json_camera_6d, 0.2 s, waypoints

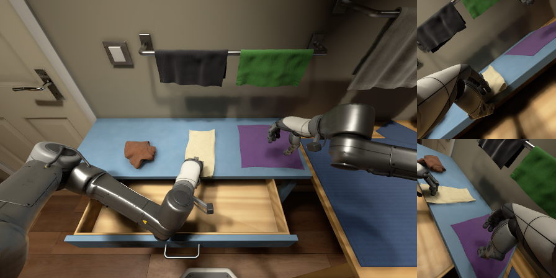R 244 22 606, -4 62 78, -50 -69 52, 47, tips 13 19 134, 25 82 135, 6 83 135, -11 83 131. L -41 136 673, 6 30 95, -12 95 -29, 28, tips 15 -29 133, 25 -72 135, 6 -75 134, -11 -72 131. Base. Head 0 47. Camera 1412, 0 -68 -73
{"right": {"position": [0.244, 0.022, 0.606], "rotation": [-0.866, 0.367, -0.339, -0.498, -0.690, 0.524], "gripper": 0.047, "thumb": [0.013, 0.019, 0.134], "index": [0.025, 0.082, 0.135], "middle": [0.006, 0.083, 0.135], "ring": [-0.011, 0.083, 0.131]}, "left": {"position": [-0.041, 0.136, 0.673], "rotation": [0.991, 0.099, -0.095, -0.122, 0.949, -0.290], "gripper": 0.028, "thumb": [0.015, -0.029, 0.133], "index": [0.025, -0.072, 0.135], "middle": [0.006, -0.075, 0.134], "ring": [-0.011, -0.072, 0.131]}, "base": [0.000, 0.000, 0.000], "head": [-0.001, 0.820]}

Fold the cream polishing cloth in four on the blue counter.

{"right": {"position": [0.244, 0.022, 0.606], "rotation": [-0.866, 0.367, -0.339, -0.498, -0.690, 0.524], "gripper": 0.047, "thumb": [0.014, 0.019, 0.134], "index": [0.025, 0.081, 0.135], "middle": [0.006, 0.082, 0.135], "ring": [-0.011, 0.082, 0.131]}, "left": {"position": [-0.040, 0.139, 0.671], "rotation": [0.991, 0.099, -0.095, -0.119, 0.965, -0.232], "gripper": 0.028, "thumb": [0.015, -0.028, 0.134], "index": [0.025, -0.070, 0.136], "middle": [0.006, -0.073, 0.135], "ring": [-0.011, -0.070, 0.131]}, "base": [0.000, 0.000, 0.000], "head": [-0.003, 0.821]}
